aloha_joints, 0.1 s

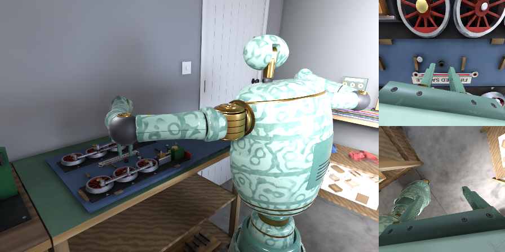R joints 106 135 -77 131 144 -130 -121, 169 -530 132, 2 -2 -100, -27 -96 1, 98. L joints 99 62 -90 95 -125 107 -15, 520 376 55, 0 0 -100, 23 97 0, 33. Torso joints 257. Base. Camera -324 817 508, 67 -66 -33, -70 -72 1
[1.732, 1.090, -1.564, 1.652, -2.187, 1.876, -0.269, 0.30, 1.845, 2.355, -1.347, 2.291, 2.511, -2.261, -2.113, 0.89, 0.257, 0.000, 0.000, 0.000]

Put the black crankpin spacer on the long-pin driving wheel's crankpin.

[1.700, 1.087, -1.562, 1.648, -2.186, 1.840, -0.252, 0.30, 1.845, 2.355, -1.347, 2.291, 2.512, -2.261, -2.113, 0.89, 0.257, 0.000, 0.000, 0.000]
